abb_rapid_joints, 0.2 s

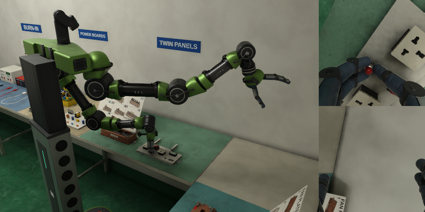R joints 50 82 49 0 -116 0, 597 -841 1367, 52 -63 -58, 37 -45 81, 126, tips 0 -75 146, 12 73 146, -12 74 147. L joints -58 25 75 -38 -105 -87, 411 -196 854, -3 -3 -100, 73 68 -5, 2, tips 0 9 146, 12 -10 147, -12 -11 148. Torso joints 639. Base. Camera -551 -1365 1831, 61 68 -41, 74 -67 -2
T_ROB_R: MoveAbsJ [50.2,81.6,48.9,0.0,-115.9,0.1], vmax, fine, tool0;
T_ROB_R: g_MoveTo 126.1;
T_ROB_R: Set_thumb [0.0,-74.8,145.6];
T_ROB_R: Set_index [11.5,73.4,146.3];
T_ROB_R: Set_middle [-11.5,73.7,146.7];
T_ROB_L: MoveAbsJ [-58.0,25.0,75.3,-38.0,-104.7,-87.4], vmax, fine, tool0;
T_ROB_L: g_MoveTo 2.2;
T_ROB_L: Set_thumb [0.0,8.9,146.4];
T_ROB_L: Set_index [11.5,-10.0,147.4];
T_ROB_L: Set_middle [-11.5,-10.7,147.7];
Set_torso [639.1];
Set_base [0.0,0.0,0.0];

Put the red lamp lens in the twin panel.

T_ROB_R: Set_index [11.5,73.5,146.2];
T_ROB_R: Set_middle [-11.5,73.6,146.8];
T_ROB_L: g_MoveTo 0.0;
T_ROB_L: Set_thumb [0.0,1.7,142.8];
T_ROB_L: Set_index [11.5,-4.0,144.9];
T_ROB_L: Set_middle [-11.5,-1.9,144.1];
